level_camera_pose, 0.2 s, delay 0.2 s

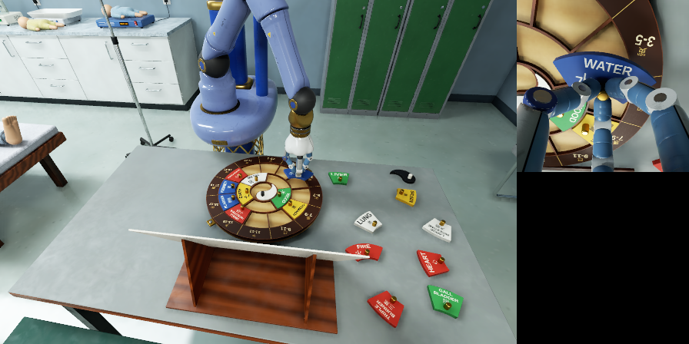R 112 580 675, 2 100 0, 84 -1 -54, 7, tips 0 -11 146, 10 5 147, -10 6 147. Base. Camera 659, -2 65 76, 100 3 0
R528645419502600500584499446007t500500500i500500500m500500500 B500500500

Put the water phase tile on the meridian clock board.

R511646420501600501548500412000t500508496i489494494m511494494
